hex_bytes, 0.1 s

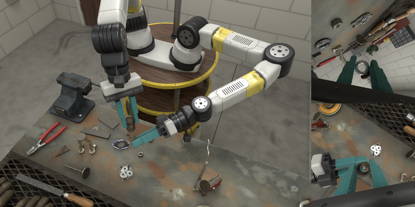R -79 602 450, 14 94 -31, -91 0 -42, 28. L -67 724 447, -89 24 -38, 10 -71 -70, 30. Camera 1722, 0 76 65, 100 0 0

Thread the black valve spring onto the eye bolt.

7D87FF871800800800FFF800800800800800800FFB
